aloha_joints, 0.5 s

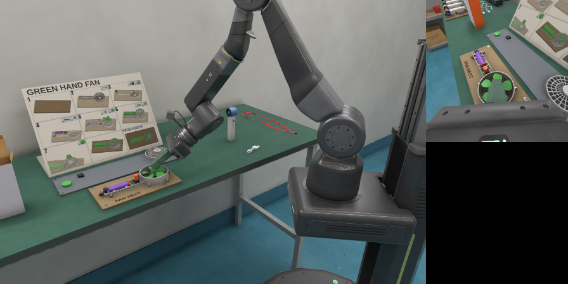R joints 16 44 100 108 28 46, 598 -29 856, 73 26 -63, 33 -95 0, 0. Torso joints 428. Base. Camera 312 841 1335, 11 -91 -41, -99 -12 0
[0.277, 0.762, 1.749, 1.881, 0.488, 0.811, 0.00, 0.428, 0.000, 0.000, 0.000]

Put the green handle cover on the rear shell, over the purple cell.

[0.428, 0.664, 1.756, 1.711, 0.444, 1.015, 0.46, 0.429, 0.000, 0.000, 0.000]
